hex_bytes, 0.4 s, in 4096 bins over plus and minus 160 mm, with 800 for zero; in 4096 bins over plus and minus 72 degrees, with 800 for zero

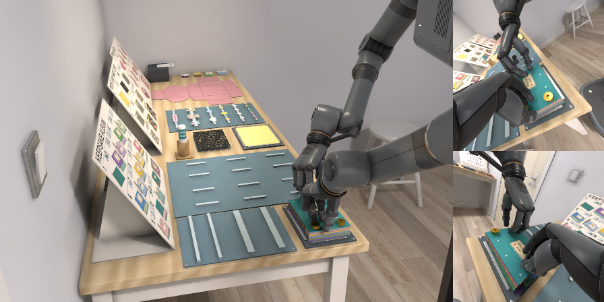R 210 597 999, 7 94 -33, -71 -19 -67, 11, tips 17 33 124, 25 60 124, 6 60 125, -13 40 67. L 209 601 884, 1 100 0, 28 0 -96, 20, tips 17 -29 123, 25 -64 124, 6 -66 125, -13 -40 66. Base. Camera 649, -1 42 91, 100 3 0

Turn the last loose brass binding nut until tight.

800800800800800800E2580080080080080080080080080080080080064F7A27FB800800800CC58008008008067DC8098007F98078008008007F9800803
